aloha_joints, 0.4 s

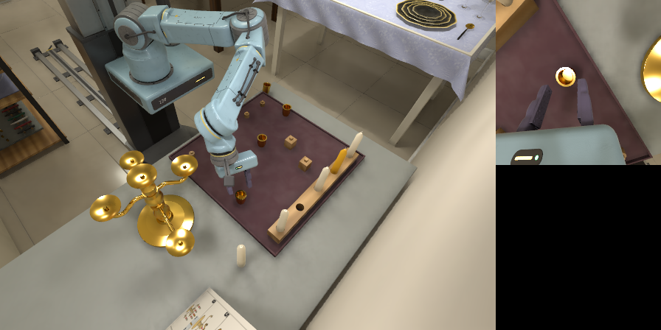R joints -28 79 -82 96 -59 -74 -29, 670 -154 64, 40 -17 -90, -38 -92 0, 43. Torso joints 480. Camera 942 -390 684, -39 42 -82, 72 70 2
[-0.497, 1.386, -1.433, 1.682, -1.035, -1.300, -0.508, 0.60, 0.480]

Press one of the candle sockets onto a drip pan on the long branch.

[-0.467, 1.428, -1.396, 1.629, -1.012, -1.261, -0.511, 0.60, 0.480]
